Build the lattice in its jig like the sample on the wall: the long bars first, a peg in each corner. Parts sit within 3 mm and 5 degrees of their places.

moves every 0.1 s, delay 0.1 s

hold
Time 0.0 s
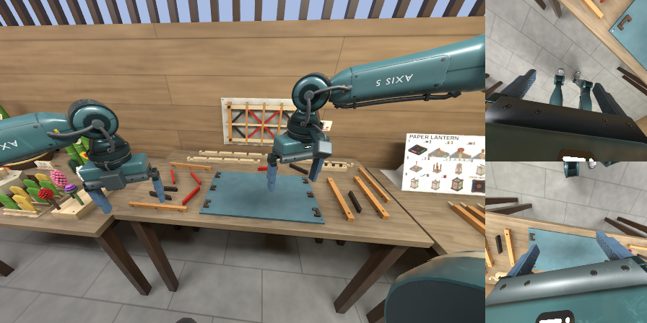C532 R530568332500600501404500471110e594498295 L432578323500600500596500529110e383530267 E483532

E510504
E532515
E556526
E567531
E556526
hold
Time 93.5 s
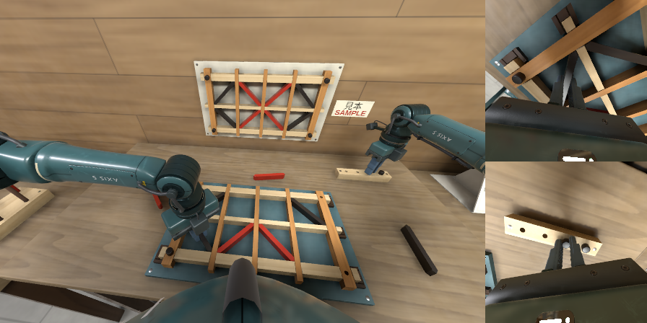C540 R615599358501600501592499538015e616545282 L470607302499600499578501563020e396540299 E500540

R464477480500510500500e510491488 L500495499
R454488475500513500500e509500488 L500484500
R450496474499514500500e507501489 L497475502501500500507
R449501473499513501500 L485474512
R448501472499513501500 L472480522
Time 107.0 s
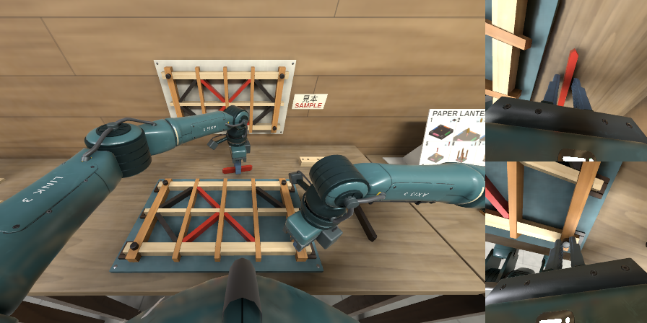C540 R532601293499600500587501549015e608552291 L493610367499600500483500598015e442545313 E500540

R500502500 L500500500
hold
hold
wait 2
R500501500500500499515 L500486500500499500500
R500500500 L500472498500497500500
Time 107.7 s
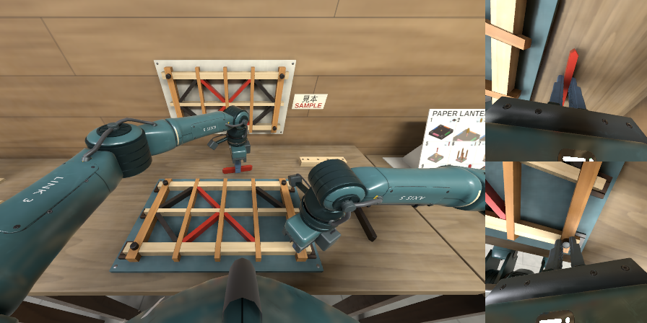C540 R532602293499600500587501549015e607552291 L493610367499600500483500598011e442544313 E500540

R500498500500500500500 L501466488500492500500
R500495500 L501470475499485501500
R502485500500501500500 L502480464498482502500e480481498
R506477502500503500500 L502490457498481502500e478486497
R521479509500507500500 L503497453498481502500
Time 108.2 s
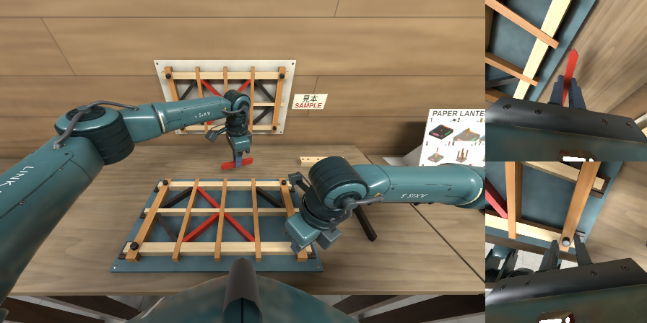C540 R533598293499600500588500548030e608549291 L494596356498600500462500592011e433535312 E500540

R537488515500512500500 L503500453498481502500
R547495518500515500503 L503502455498481502500
R548499518500515500500 L502504459498483501500
R547500519500515500500 L501507469498487501500
R547500520500515499500 L501509481499490501500
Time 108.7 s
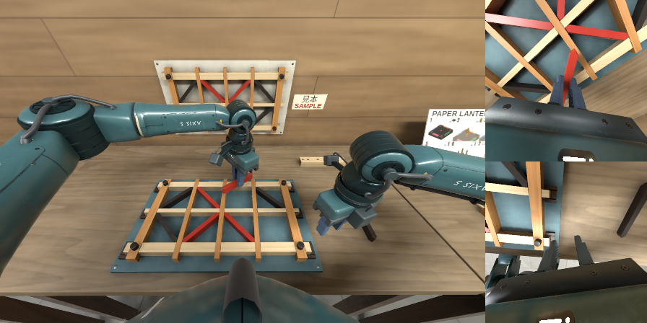C540 R553593301499600501596501527033e624546270 L495596333496600497434500575011e426534311 E500540

R547500520500515499500 L501507491
R547500519500515500500
R545500517500514500500 L500501500
R540501516500513499500
R531503513500510499500
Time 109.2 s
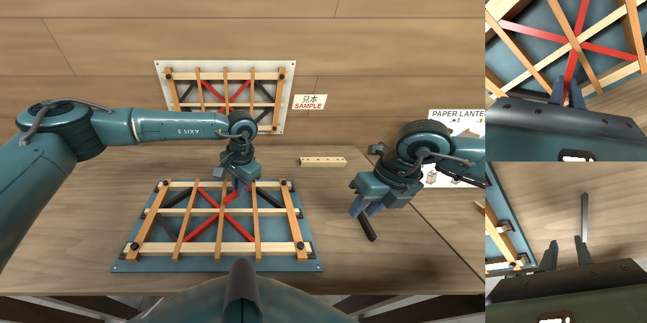C540 R580594311500600500600500498033e630544256 L495599330495600496430500571011e426534311 E500540

R521504509500507500500
R510503504
hold
R500500500
R500500500
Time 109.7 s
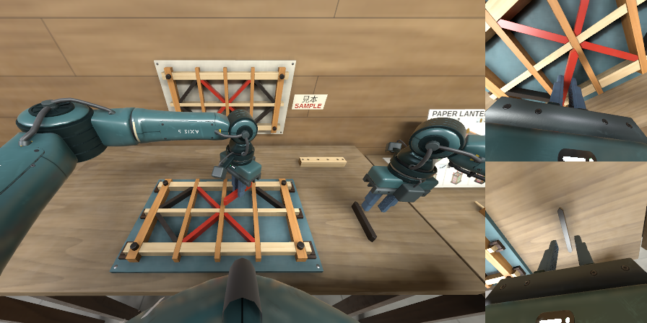C540 R586595314500600500600500492033e630544253 L495599330495600496430500571011e426534311 E500540

R500502500
R499511500 L500503500
R499522499 L501507500
R499528499 L501511501
R500528499501500500500 L501511502
R500523500 L501511501502500499500
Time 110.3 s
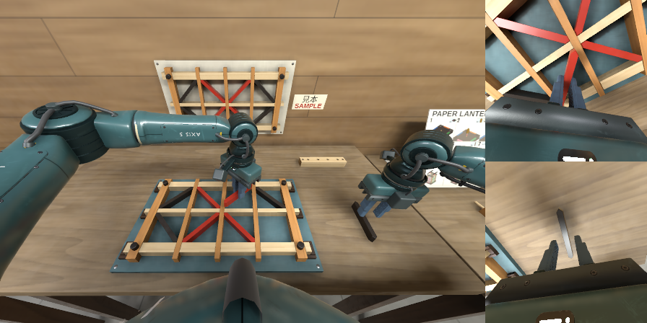C540 R585604313500600500600500492033e630546253 L495602330495600496430500571011e426536312 E500540

R500516500500500500468 L500511500503499497500
R500509501 L500512500503500497500
L499511500502500498500
R500501500 L500506499
L500502499500500499500
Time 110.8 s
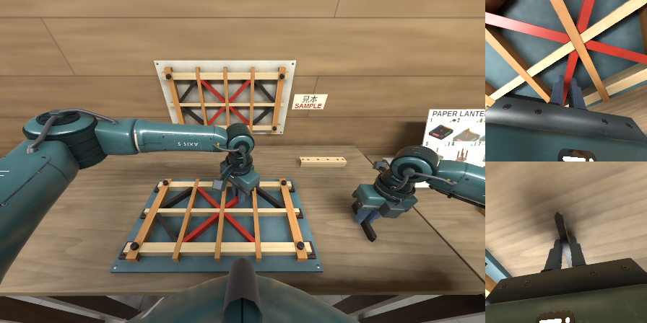C540 R585610313500600501600500492012e630547254 L495607330499600500429499571011e424539311 E500540

hold
hold
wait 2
R500487500 L500501500500500500514
R498473500500502500500e501492500 L500500500
R485466498500507500500e499492507 L500499500
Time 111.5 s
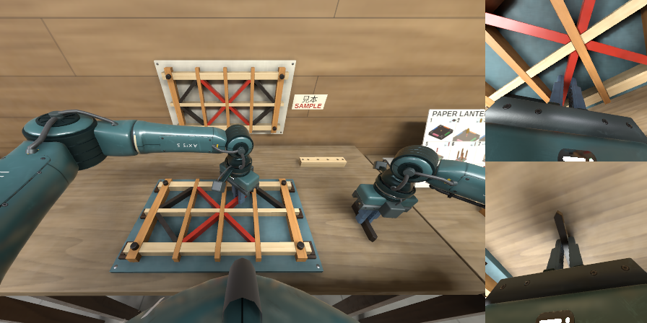C540 R585606313500600501600500492011e630545253 L495607330499600500430500571015e424539311 E500540

R471468496499512500500e494495520 L500495500
R458479495498515500500 L499483500
R451491494498516500500 L495472500500500500540
R447498493498515500500 L479471500501500500540
R447500494499515501500 L461477500500500500536
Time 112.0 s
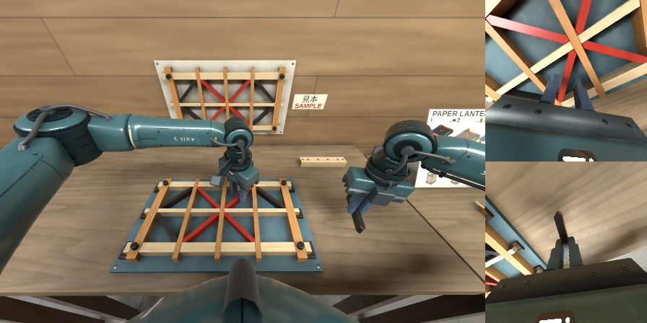C540 R564595311500600498594500466011e624545269 L492598330499600500430499571043e420534310 E500540

R447500494499516501500 L449485501
R447500494499516501500 L447492501
R447500494499516502500e468503540 L446495501e455496476
R447500494499516502500e465501538 L446495501500500500500
R450500494499515502500 L446495501
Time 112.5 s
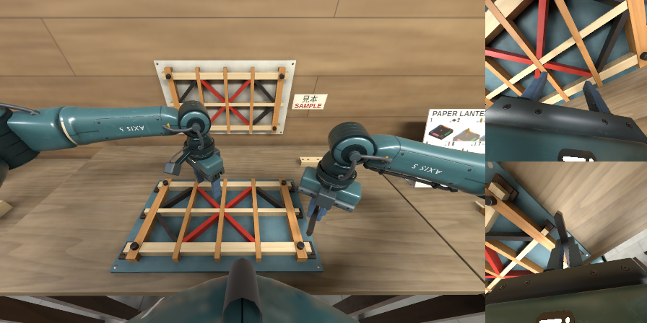C540 R539595308497600497583501444011e609548290 L467593331500600500430500571070e396532299 E500540

R453501495499514501500 L445495501
R464503497499511501500 L446496502
R476505497499508501500 L446496502
R489504498 L446495501
L446495501e476500468
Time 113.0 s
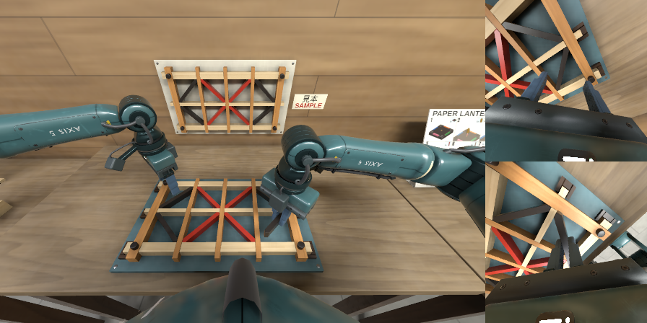C540 R519596306495600495570500429011e596550300 L439590331500600500430500571070e379533282 E500540

L446495501500500500500
L447495501
L446496501
L445495502
L445495502
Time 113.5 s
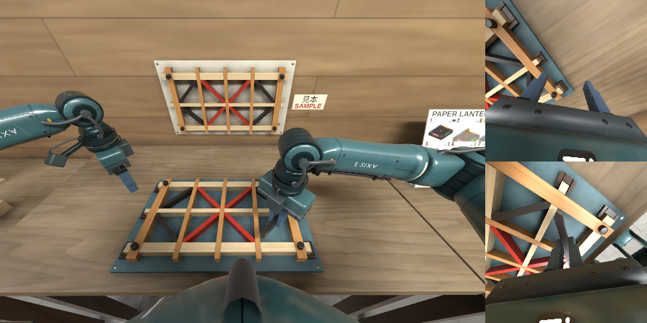C540 R519597306494600496570501428011e596550300 L407588332500600500430500571070e370535267 E500540

L447496501
L449496501
L452496501
L461496501
L473498501
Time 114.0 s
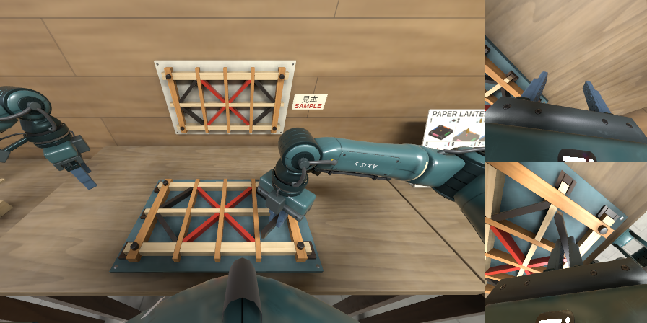C540 R519597306494600496570501428011e596550300 L383586333500600499430500571070e367537259 E500540

L486499501
hold
hold
hold
R500507501501500499500
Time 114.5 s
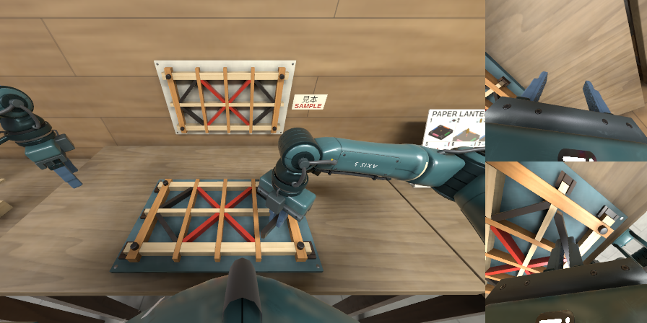C540 R519597306494600496570501428011e596550300 L378585333500600499430500571070e367537259 E500540

R500513501502500498500
R501515501
R501512501
R501511501502501499500
R500510500503500497500
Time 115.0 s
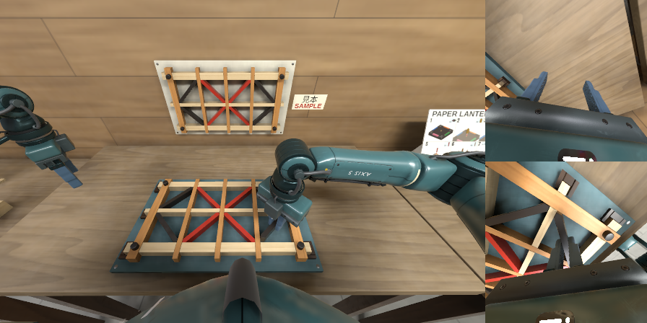C540 R519603306497600498570501428011e596553300 L378585333499600499430500571070e367537259 E500540

R500511500503500497500
R500511500502500498500
R500507500
hold
hold
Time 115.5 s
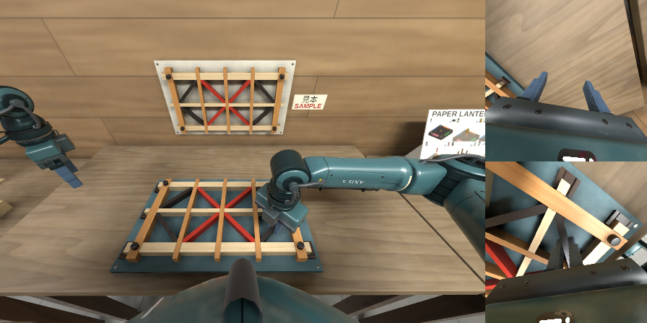C540 R519607306500600501570501428011e594554301 L378585333500600499430500571070e367537259 E500540

R500501500500500499514
R500500500
R500498500
R500495499
R500486500
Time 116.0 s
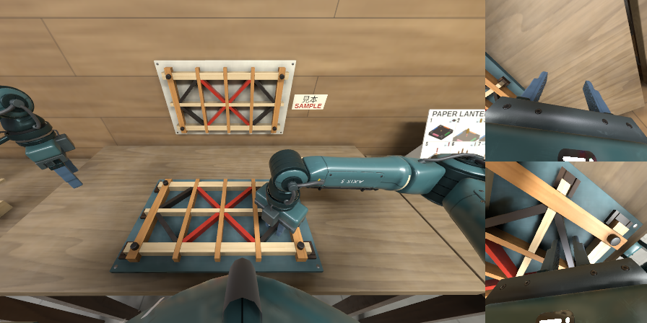C540 R520606306501600501570500428025e594554301 L378585333500600499430500571070e367537259 E500540

R501477500500500500540
R507468500500500501540
R515463500500501501536
R520464500
R522469500499500500500
